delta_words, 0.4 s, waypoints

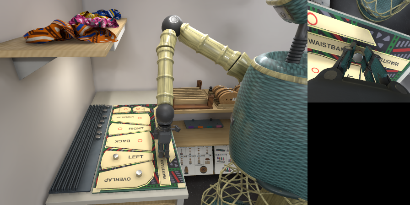R 56 673 725, 0 100 0, 7 0 -100, 27. Base. Camera 1490, 1 47 88, 100 -1 0

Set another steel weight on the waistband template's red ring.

R down 5 ccw 1 close 9 B500500500
